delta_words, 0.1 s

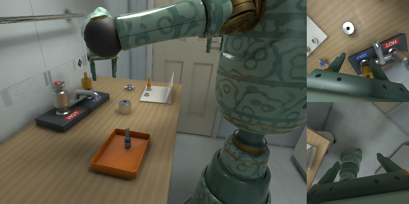R 361 206 1094, 0 100 0, 81 0 58, 110. L -193 260 736, -1 100 0, -86 -1 -52, 72. Base. Camera 409, 2 45 89, 100 -3 0

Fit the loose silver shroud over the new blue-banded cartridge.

R right 0 tipaway 0 L right 42 down 28 near 17 ccw 2 tipright 1 B500500500
